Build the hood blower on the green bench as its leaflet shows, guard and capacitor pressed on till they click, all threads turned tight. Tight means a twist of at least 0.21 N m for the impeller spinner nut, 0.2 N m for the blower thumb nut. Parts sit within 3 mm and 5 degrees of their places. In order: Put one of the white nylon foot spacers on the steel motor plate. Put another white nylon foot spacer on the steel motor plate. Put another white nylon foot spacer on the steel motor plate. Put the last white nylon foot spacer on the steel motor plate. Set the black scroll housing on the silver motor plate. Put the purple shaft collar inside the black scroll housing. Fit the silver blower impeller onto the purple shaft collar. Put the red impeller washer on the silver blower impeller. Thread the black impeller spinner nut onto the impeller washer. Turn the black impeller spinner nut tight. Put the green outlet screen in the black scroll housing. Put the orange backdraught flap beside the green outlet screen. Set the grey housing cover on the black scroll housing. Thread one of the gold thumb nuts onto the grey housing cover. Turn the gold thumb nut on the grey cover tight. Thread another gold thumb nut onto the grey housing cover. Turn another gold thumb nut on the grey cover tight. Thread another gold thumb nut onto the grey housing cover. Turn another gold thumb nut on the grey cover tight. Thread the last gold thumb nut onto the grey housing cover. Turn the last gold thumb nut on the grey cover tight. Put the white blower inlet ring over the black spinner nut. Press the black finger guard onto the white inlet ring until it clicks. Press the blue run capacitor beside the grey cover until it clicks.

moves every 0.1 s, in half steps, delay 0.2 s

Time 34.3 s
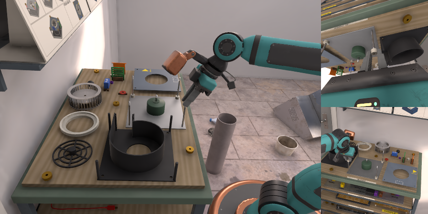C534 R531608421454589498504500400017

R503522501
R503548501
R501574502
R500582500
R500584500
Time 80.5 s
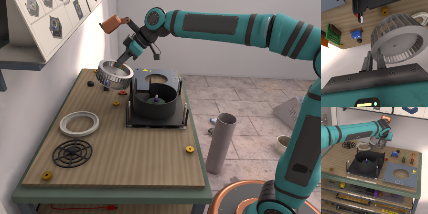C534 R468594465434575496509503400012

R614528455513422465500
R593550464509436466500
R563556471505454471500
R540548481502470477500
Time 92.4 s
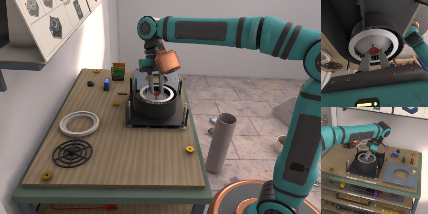C534 R507613443514591461595499530025

R502510499
R502510499
R502510499
R502510499
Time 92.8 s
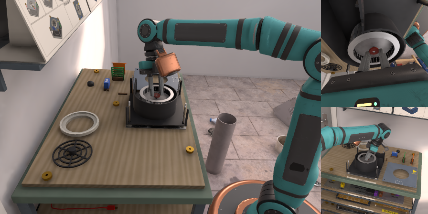C534 R507615443514591461595499530025

R501510497
R501508497
hold
hold
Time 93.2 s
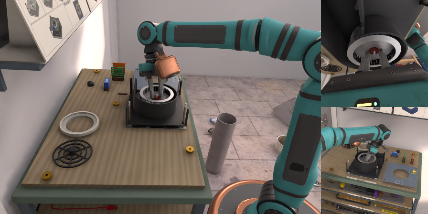C534 R507617443514591461595499530025

R503498498500500500511
hold
hold
hold
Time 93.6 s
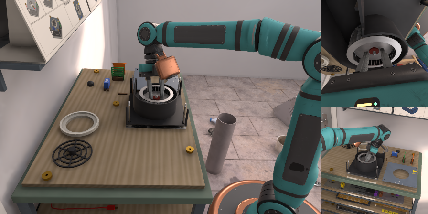C534 R507617443514591461595499530036

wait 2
R502480499
R499460498
R484446505503500505500
R464446514507502510508
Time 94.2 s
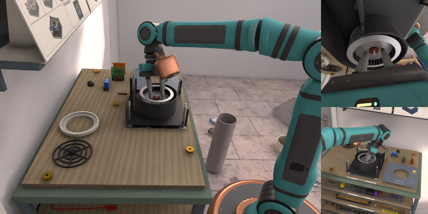C534 R507616443514591461595499530036

R427452528514504522500
R396460541519506533500
R371474550524506544500
R359486555528508551500
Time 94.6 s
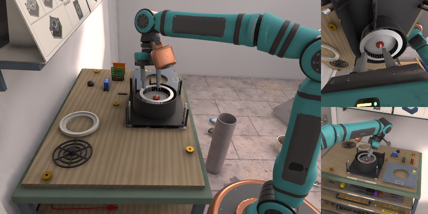C534 R499607447506594465596505529044

R355496560530508557500
R356504564530510557500
R361510573528508554500
R370516579526508548500
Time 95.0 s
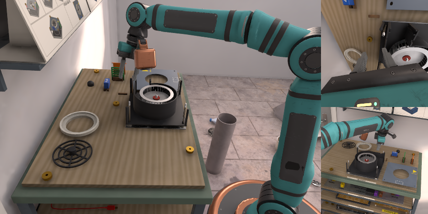C534 R474605457476595481592528528044

R378526584521506536500
R388536584515504524500
R397550583509502506500
R409560580505502492500
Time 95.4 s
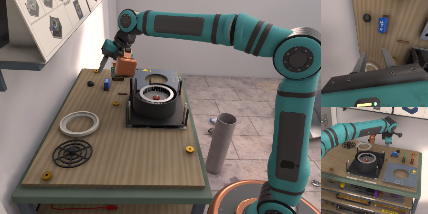C534 R452609471452588496583547529044

R426564569502502484500
R442560554501500480500
R462546537501500483500
R476532522502500484500
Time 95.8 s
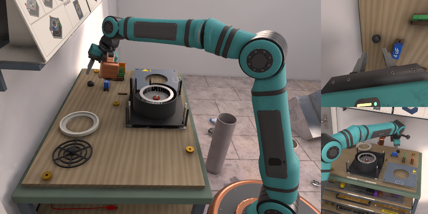C534 R436620485456590498586542529044

R489516512
hold
hold
hold
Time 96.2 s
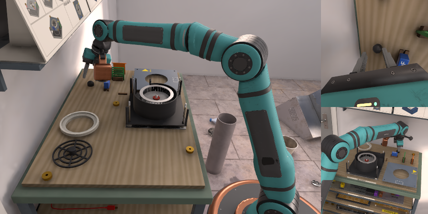C534 R431625489464593499589535530044

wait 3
R503510498500500481500
R503524498501500464500
R502536499502500451500
R502534499503500453500
